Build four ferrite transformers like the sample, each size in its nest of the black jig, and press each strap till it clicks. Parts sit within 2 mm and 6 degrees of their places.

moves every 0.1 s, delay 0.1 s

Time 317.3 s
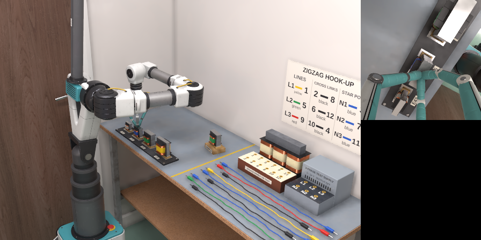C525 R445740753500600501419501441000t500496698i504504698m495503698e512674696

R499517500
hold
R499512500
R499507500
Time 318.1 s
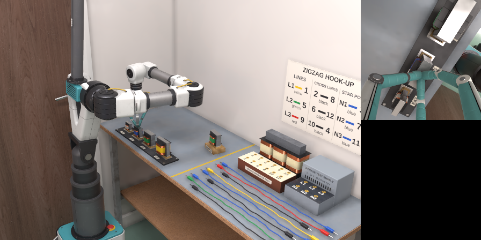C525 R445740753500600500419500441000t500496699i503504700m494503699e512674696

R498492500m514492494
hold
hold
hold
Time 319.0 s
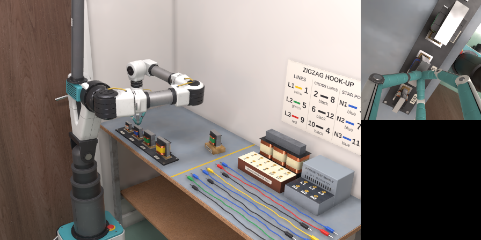C525 R447735751500600501419500441000t500496700i504504700m494503699e513672695

R532494456t500505498
R533499454
R527504460t500505498
R520508470e506504454
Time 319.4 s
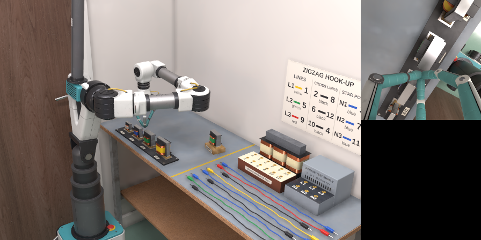C525 R457734737500600501419500441000t500496700i504504700m494503699e518672677

R511509483
R505508493i494496497
R501507498t500504498
R499507500
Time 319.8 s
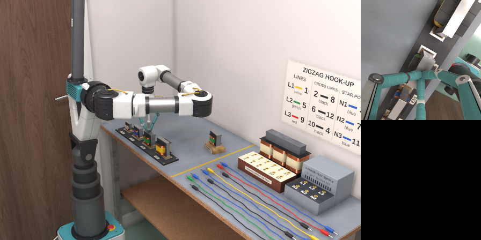C525 R461737731500600501419500441000t500496699i504504700m494503699e520673666

R499508500i494496498
R499510501t500507498i492494497m508496497
R499512501t500511496i487491495m513493495
R499514500t500513496i485490494m515492494
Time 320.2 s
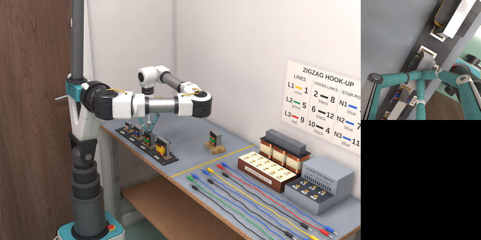C525 R461737731500600501419501441000t500496699i503504699m494503699e520674665

R499516500
R499518500
hold
R499517500
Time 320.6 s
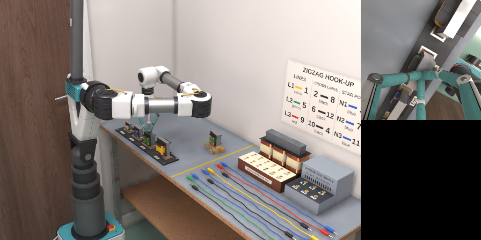C525 R461738731501600501419501441000t500496698i503504698m494503698e520674665

R499513500
R499508500
R499503500
R498498500
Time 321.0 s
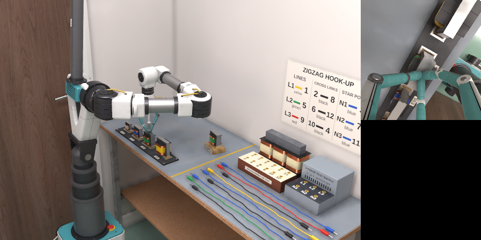C525 R461737731500600501419501441000t500496699i503505699m495503698e520674665

R498494500
R498492500t500512496i485488494
hold
R498495500
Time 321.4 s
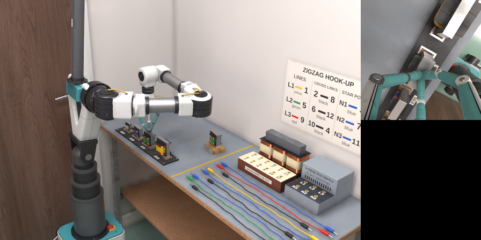C525 R461736731500600500419500441000t500497699i503504700m494503699e520673665

hold
hold
hold
R501493497
R504487492t500505498i494494497m505497498
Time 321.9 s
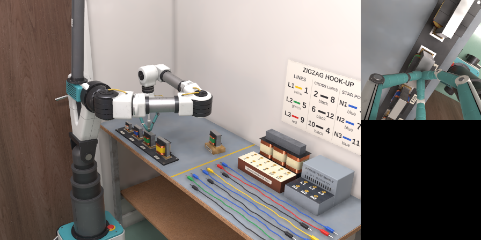C525 R461735731500600500419500441000t500496700i503504700m494503699e520673665

R512485482m505498498
R519487472t500505498i494495497
R526491463
R530495457499499500500t500505498
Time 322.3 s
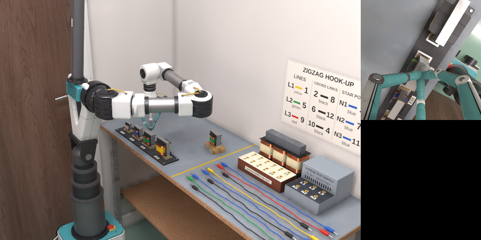C525 R466731725500600501419501441000t500496700i503504700m494503699e520671653

R530499456m506497498e489500427
R529501459
R523505468
R516508477
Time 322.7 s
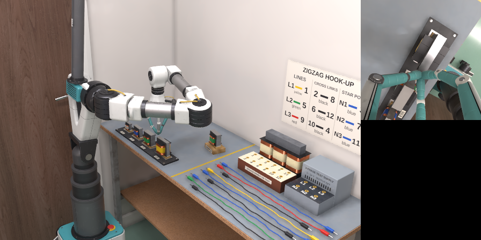C525 R476731711500600500420500441000t500496700i503504700m494503699e516671631

R508509488
R503508495
R500507499t500504498i494496497
R499507500
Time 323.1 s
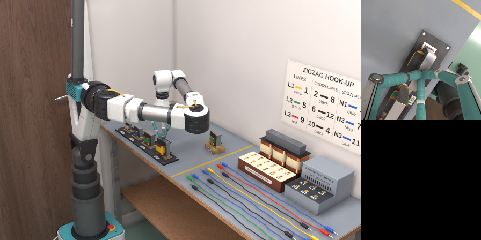C525 R479734706500600500420500440000t500496700i503504700m494503699e514672626

R499507500
R499510500t500507498i492494497m508496497
R499512500t500511496i487491495m513493495
R499514500t500513496i485490494m515492494
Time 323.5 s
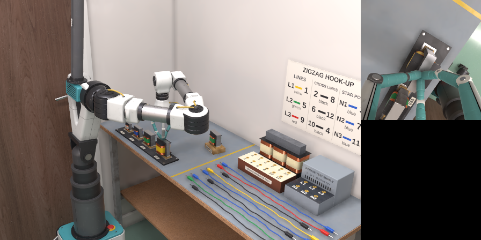C525 R480735706500600500420500440000t500495699i503504699m494503699e514673626

R499516500
R499518500
Ri485489494
R499517500
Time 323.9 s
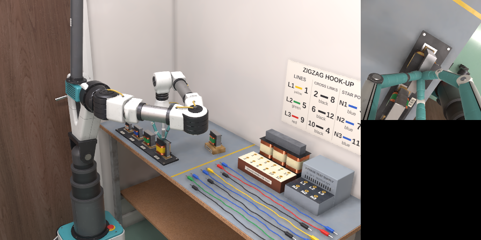C525 R480735706501600500420501440000t500496698i503505698m494503698e514673626

R499513500
R499508500
R498503500
R498497500
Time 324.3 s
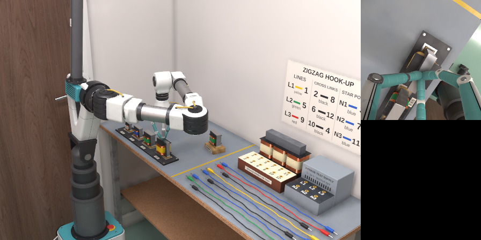C525 R480735706500600500420500440000t500497698i503505698m494503698e514673626

R498494500
R498492500
hold
hold
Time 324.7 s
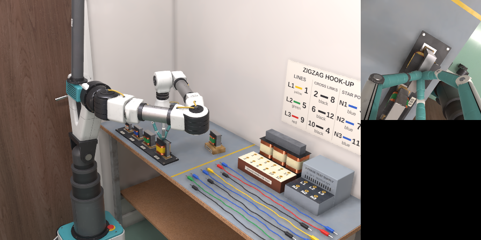C525 R480734706500600500420500440000t500497699i503504699m494503699e514673626

hold
hold
R498492500m514493495
R498485500t500496500i501497499m500501499
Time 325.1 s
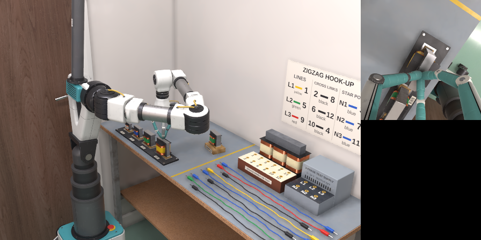C525 R480733706500600500420500440000t500497699i503504699m494503699e514672626

R498477501t500466502i528513502m474516502
R498472501t500451501i547525501m456526501
R498468502t500455499i542524500m460523500
R497465502e500483502
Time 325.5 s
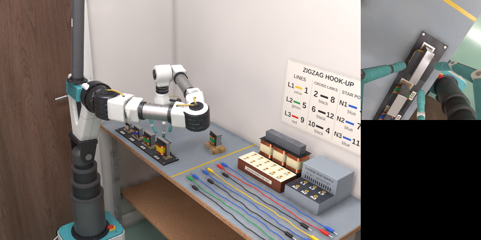C525 R480726706500600500420500441079t500454701i539522702m460523701e515670627

R496463502
R495462504i502501499
R493461507
R490462511e502477515
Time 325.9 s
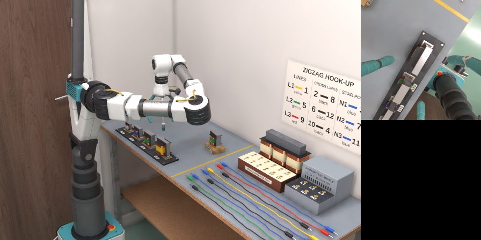C525 R479714707500600500420500441108t500440700i552530700m448530700e515664630

R486471516e501472519
R482483521e502476524
R483495520
R486502516
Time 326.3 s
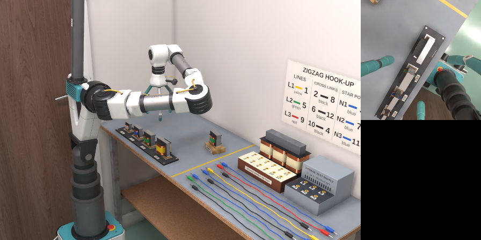C525 R474705713500600499420500441108t500440700i552530699m448530700e516654640

R491503509
hold
hold
hold
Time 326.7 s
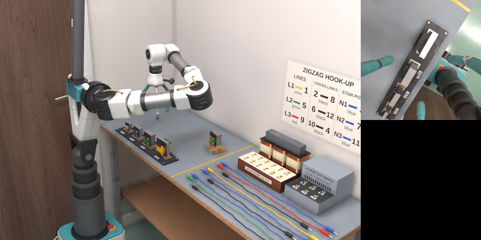C525 R472706715500600500420500441108t500440700i552530699m448530700e517654643

R499500500
hold
hold
hold
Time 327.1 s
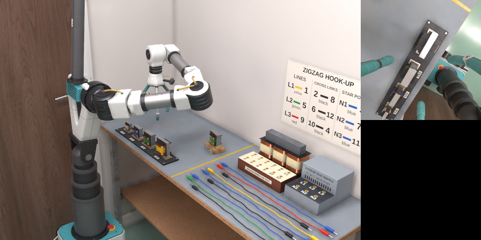C525 R472706715500600500420500441108t500440700i552530699m448530700e517654643

hold
hold
hold
hold
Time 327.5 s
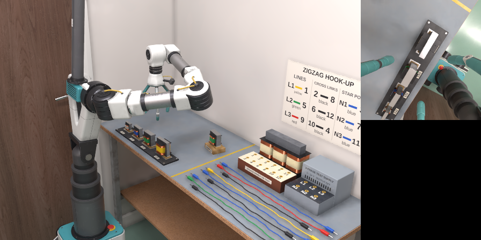C525 R472706715500600500420500441108t500440700i552530699m448530700e517654643

done
